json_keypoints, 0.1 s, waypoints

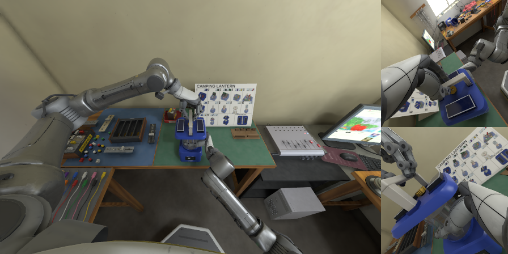R 563 72 164, 31 92 -23, 95 -32 0, 88, tips 10 -2 134, 25 102 136, 6 103 135, -11 103 131. L 564 70 296, -2 -3 -100, -18 98 -3, 11, tips 16 -35 134, 25 -62 135, 7 -63 135, -11 -47 60. Base. Head 8 46. Camera 135 12 683, 69 10 -72, 14 -99 0
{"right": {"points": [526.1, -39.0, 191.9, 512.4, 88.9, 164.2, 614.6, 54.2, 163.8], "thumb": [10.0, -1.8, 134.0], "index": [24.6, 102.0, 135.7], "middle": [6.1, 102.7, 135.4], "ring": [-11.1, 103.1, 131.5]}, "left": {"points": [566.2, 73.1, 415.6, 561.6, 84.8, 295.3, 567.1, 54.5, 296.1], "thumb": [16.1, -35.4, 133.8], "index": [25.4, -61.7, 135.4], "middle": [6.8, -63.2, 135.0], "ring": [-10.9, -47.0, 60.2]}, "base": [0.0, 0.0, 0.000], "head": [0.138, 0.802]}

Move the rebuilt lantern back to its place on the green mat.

{"right": {"points": [526.7, -38.6, 192.5, 519.0, 86.8, 163.9, 608.0, 57.1, 163.8], "thumb": [10.0, 22.6, 134.9], "index": [23.9, 90.6, 137.5], "middle": [6.4, 95.9, 135.2], "ring": [-10.7, 99.1, 132.1]}, "left": {"points": [566.2, 72.5, 416.2, 562.5, 78.9, 296.0, 566.1, 59.3, 296.5], "thumb": [16.0, -37.3, 133.0], "index": [25.3, -60.7, 134.9], "middle": [6.8, -63.2, 134.5], "ring": [-10.9, -46.3, 60.3]}, "base": [-0.2, 0.1, 0.001], "head": [0.135, 0.806]}
